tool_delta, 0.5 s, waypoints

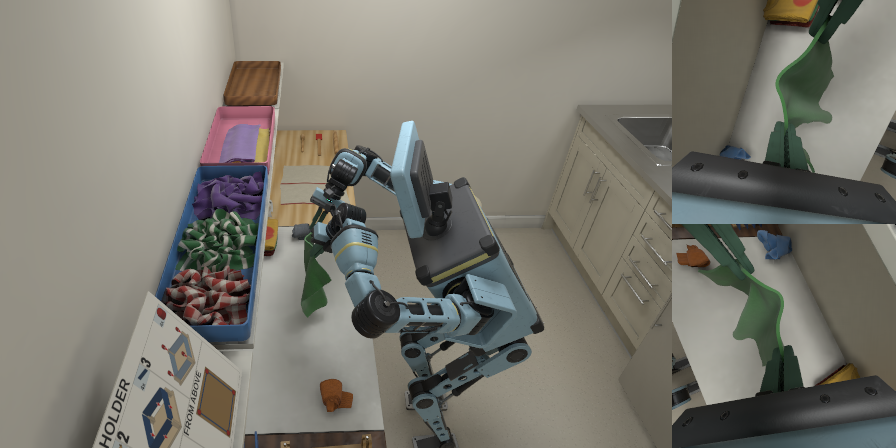R -57 1033 1288, -47 79 -39, -88 -44 19, 3. L -50 1032 1156, -51 84 19, 86 48 17, 3. Base. Camera 1348, 1 62 78, 100 -2 0

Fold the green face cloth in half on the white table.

R500500500500500500501 L500500500500500500501 B500500500
